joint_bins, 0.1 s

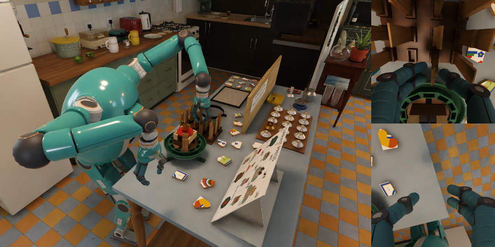R joints 92 105 -60 123 -71 91 -16, 375 -356 185, 1 0 -100, -52 -86 0, 45, tips 0 -32 145, 12 31 147, -12 31 147. L joints 135 60 -116 109 -66 63 47, 461 143 117, 0 0 -100, 96 -29 0, 19, tips 0 18 146, 12 -17 146, -12 -18 147. Torso joints 437. Base. Camera 622 -883 803, -19 80 -57, 97 24 1

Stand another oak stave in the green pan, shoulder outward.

128 128 128 128 128 128 128 91 128 128 128 128 128 128 128 128 128 128 128 128 128 128 128 128 24 128 123 128 128 131 129 128 132 128 128 128 128 128
